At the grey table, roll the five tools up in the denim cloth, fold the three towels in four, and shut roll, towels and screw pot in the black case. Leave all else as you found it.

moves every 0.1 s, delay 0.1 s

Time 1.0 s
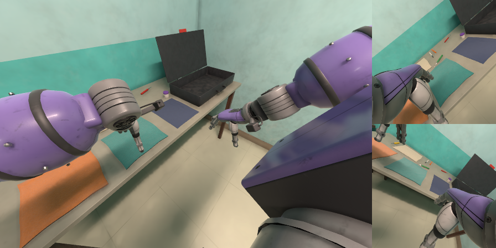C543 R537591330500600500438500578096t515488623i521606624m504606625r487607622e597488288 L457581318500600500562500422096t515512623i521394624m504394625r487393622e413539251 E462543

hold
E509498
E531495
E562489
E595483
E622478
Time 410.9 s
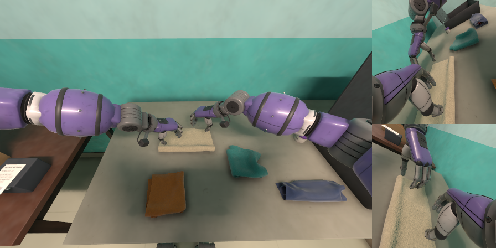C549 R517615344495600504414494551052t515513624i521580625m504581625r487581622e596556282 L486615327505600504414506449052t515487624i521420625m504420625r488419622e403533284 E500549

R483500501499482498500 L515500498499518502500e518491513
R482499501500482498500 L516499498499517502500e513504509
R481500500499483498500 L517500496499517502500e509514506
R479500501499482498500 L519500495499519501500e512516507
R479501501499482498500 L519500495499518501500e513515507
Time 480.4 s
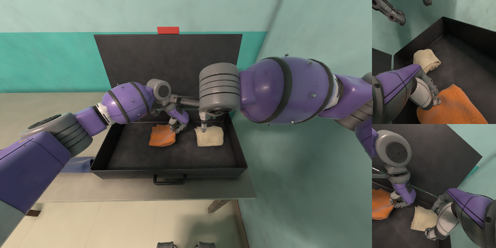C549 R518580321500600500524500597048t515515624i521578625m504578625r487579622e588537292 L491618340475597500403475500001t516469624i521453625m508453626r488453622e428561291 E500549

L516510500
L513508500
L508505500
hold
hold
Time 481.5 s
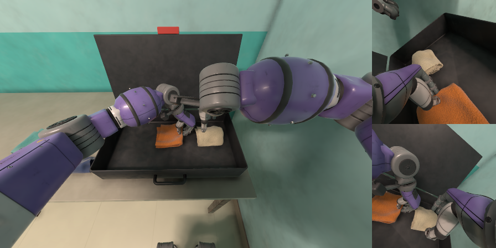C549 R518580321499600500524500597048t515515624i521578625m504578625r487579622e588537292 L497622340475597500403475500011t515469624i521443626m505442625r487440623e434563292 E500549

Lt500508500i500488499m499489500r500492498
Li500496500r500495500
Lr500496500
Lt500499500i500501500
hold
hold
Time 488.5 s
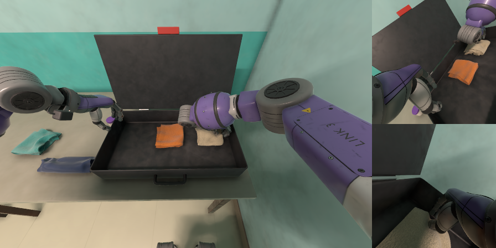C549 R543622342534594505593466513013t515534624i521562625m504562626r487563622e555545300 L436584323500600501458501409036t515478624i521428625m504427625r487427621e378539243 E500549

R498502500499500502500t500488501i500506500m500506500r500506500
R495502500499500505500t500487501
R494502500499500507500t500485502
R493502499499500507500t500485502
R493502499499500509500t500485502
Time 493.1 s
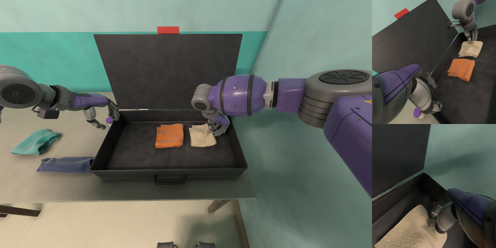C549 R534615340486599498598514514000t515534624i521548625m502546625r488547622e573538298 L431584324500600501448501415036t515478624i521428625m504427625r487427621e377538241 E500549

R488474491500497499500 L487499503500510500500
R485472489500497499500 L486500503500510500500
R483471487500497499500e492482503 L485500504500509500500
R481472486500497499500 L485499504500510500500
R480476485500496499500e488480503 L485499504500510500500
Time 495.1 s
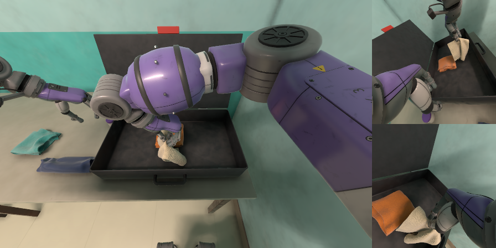C549 R486589310493600498595507531000t515534624i521548625m503546625r488547622e536524301 L411583328501600500412501453036t515478624i521428625m504427625r487427621e379540247 E500549

hold
hold
hold
hold
hold
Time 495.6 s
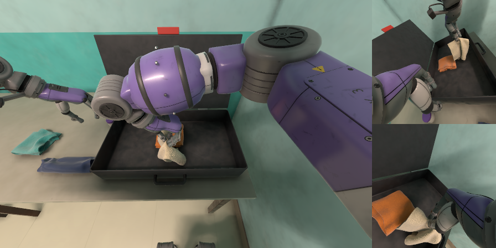C549 R486589310493600498595507531000t515534624i521548625m503546625r488547622e537524301 L411583329501600500412501452036t515478624i521428625m504427625r487427621e379540247 E500549

hold
hold
hold
hold
hold
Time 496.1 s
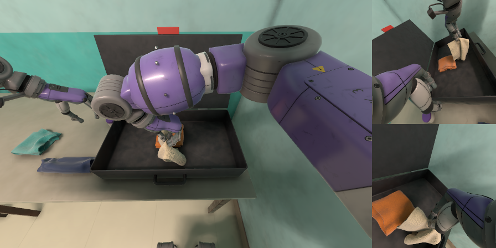C549 R486589310493600498595507531000t515534624i521548625m503546625r488547622e537524301 L411583329501600500412501452036t515478624i521428625m504427625r487427621e379540247 E500549

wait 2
R488502500500498500500e490511499
R477505500500496500500e480517497
R480508500500496500500 L499500500
R490508500500497501500
R505508500500500502500
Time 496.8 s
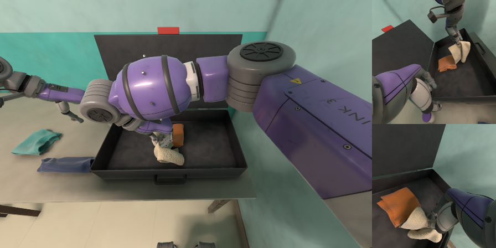C549 R479592310493600497593507536000t516534624i521548625m503546625r488547622e531529300 L411583329501600500412501452036t515478624i521428625m504427625r487427621e379540247 E500549

R517508501499503502500
R527508501499505503500e528500505
R533509501499505503500e533491505
R536510502499505502500e535492503
R536510502499505502500e535500502
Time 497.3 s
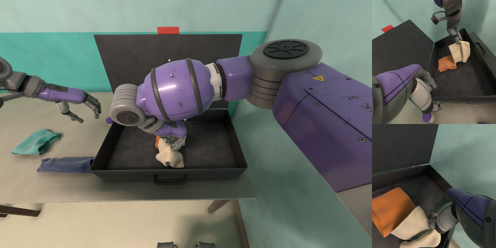C549 R491596310488599497595512529000t515534624i521548625m503546625r488547622e541528302 L411583328501600500412501452036t515478624i521428625m504427625r487427621e379540247 E500549

R533511502499505503500e534504500
R529514501499505502500
R527514502499505502500
R528517502499505502500
R528517502499505502500
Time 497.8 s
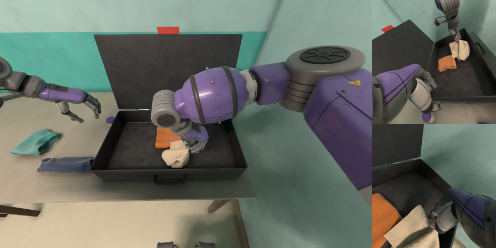C549 R508603311483599497596517520000t515534624i521548625m503546625r488547622e559531301 L411583328501600500412501452036t515478624i521428625m504427625r487427621e379540247 E500549

R527518502499505502500
R524516502500505502500
R523515502500505501500
R522514502500504501500
R520513502500503501500
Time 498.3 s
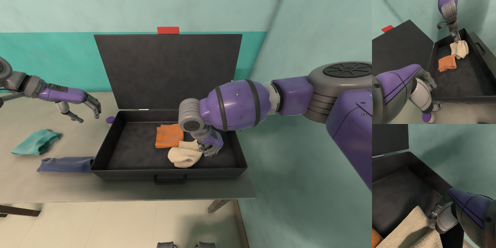C549 R521612313480598498597520511000t515534624i521548625m503546625r488547622e573536298 L411583328501600500412501452036t515478624i521428625m504427625r487427621e379540247 E500549

R519512501500503500500
R517512501500503500500
R516511502500502500500
R516510502500502500500
R514510501500502500500
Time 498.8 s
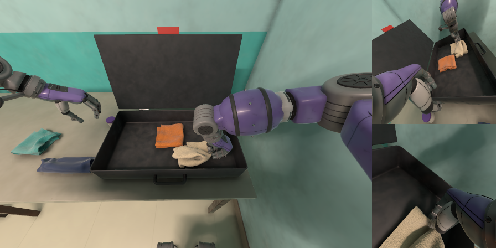C549 R531619313479598499598521506000t515534624i521548625m503546625r488547622e581539295 L411583328501600500412501452036t515478624i521428625m504427625r487427621e379540247 E500549

R512509501500502500500
R508505501500502500500e505499498
hold
hold
hold
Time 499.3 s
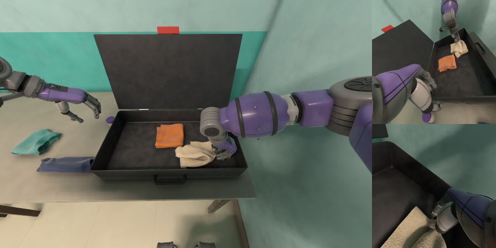C549 R535622314479598499598521504000t515534624i521548625m503546625r488547622e584539293 L411583328501600500412501452036t515478624i521428625m504427625r487427621e379540247 E500549

R497490500500498500500
R494480501500496500500
R493476501500496500500
R492475501500496499500
R491473501500495500500e496483503
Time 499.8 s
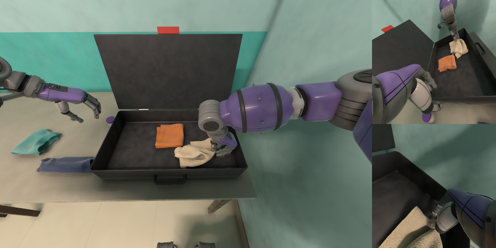C549 R533614314479598498597521508000t515534624i521548625m503546625r488547622e584536294 L411583328501600500412501452036t515478624i521428625m504427625r487427621e379540247 E500549

R491471502500495500500
R491469502500493500500
R490467502500491500500
R490465501500490500500
R489462501499489500500e495478500
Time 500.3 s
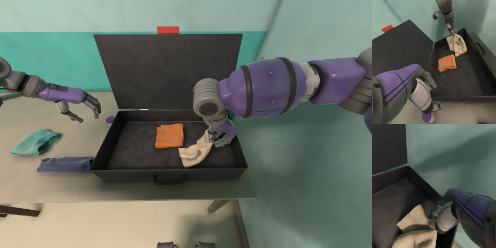C549 R528597315480598496595521521000t515534624i521548625m503546625r488547622e583527295 L411582328501600500412501452036t515478624i521428625m504427625r487427621e379540247 E500549

R489463502499489500500e496476499
R488462503500490500500e494470498
R486465504500490500500e491468498
R484466505500489500500e490474498
R482468506500489500500e488476498
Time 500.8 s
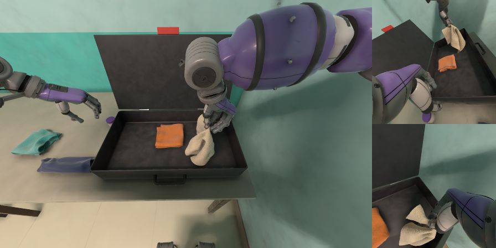C549 R521577316481598492589521540000t516534624i521548625m503546625r488547622e579512294 L411583328501600500412501452036t515478624i521428625m504427625r487427621e379540247 E500549

R480470508500489500500e484472497
R478472511500489500500e482477498
R476472513500490500500e480484500
R474474514500490501500e480489501
R474476514500490501500
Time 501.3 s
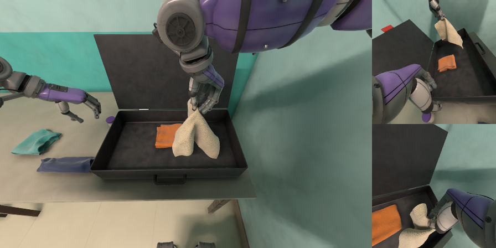C549 R509561322483598488580521557000t516535624i521549625m503545625r488547622e570500293 L411583328501600500412501452036t515478624i521428625m504427625r487427621e379540247 E500549

R484486508500494500500
hold
R500500500
hold
hold
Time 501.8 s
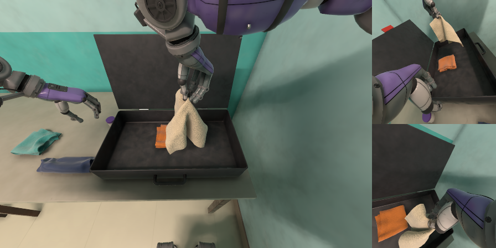C549 R503556324484598487575521563000t516535624i521549625m503545625r488547622e564498294 L411582328501600500412501452036t515478624i521428625m504427625r487427621e379540247 E500549

hold
hold
hold
hold
hold
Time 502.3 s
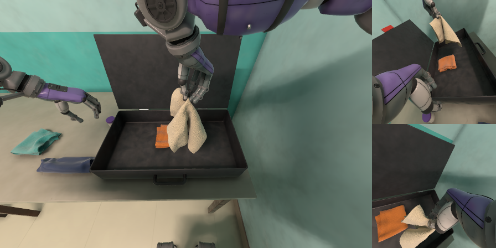C549 R503556324484598487575521563000t516535624i521549625m503545625r488547622e564498294 L411583328501600500412501452036t515478624i521428625m504427625r487427621e379540247 E500549

hold
hold
hold
hold
hold
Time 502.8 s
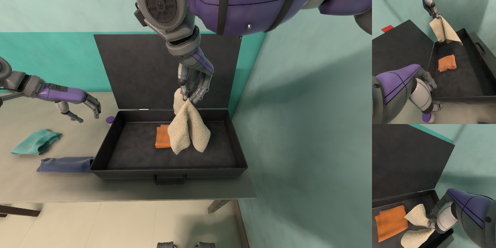C549 R504556324484598487575521563000t516535624i521549625m503545625r488547622e564498294 L411583328501600500412501452036t515478624i521428625m504427625r487427621e379540247 E500549

hold
hold
hold
hold
hold
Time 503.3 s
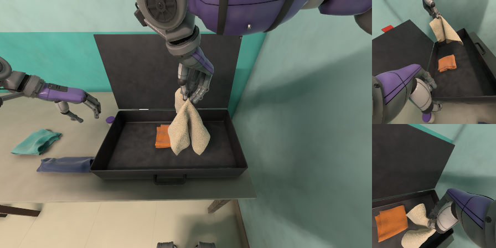C549 R504556324484598487575521563000t516535624i521549625m503545625r488547622e564498294 L411583328501600500412501452036t515478624i521428625m504427625r487427621e379540247 E500549

hold
hold
hold
hold
hold
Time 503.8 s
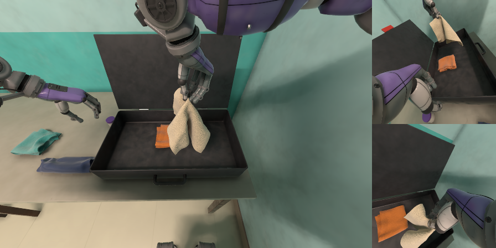C549 R504556324484598487575521563000t516535624i521549625m503545625r488547622e564498294 L411583328501600500412501452036t515478624i521428625m504427625r487427621e379540247 E500549

hold
hold
hold
hold
hold
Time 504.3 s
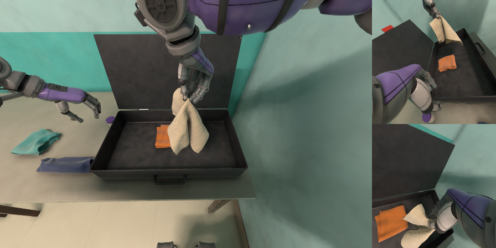C549 R504556324484598487575521563000t516535624i521549625m503545625r488547622e564498294 L411583328501600500412501452036t515478624i521428625m504427625r487427621e379540247 E500549

hold
hold
hold
hold
hold
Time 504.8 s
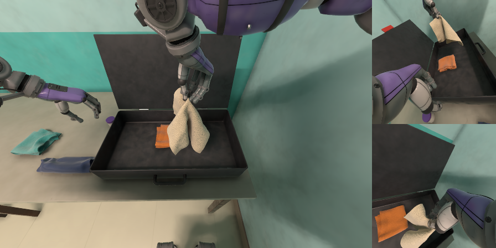C549 R504556324484598487575521563000t516535624i521549625m503545625r488547622e564498294 L411583328501600500412501452036t515478624i521428625m504427625r487427621e379540247 E500549

hold
hold
hold
hold
hold
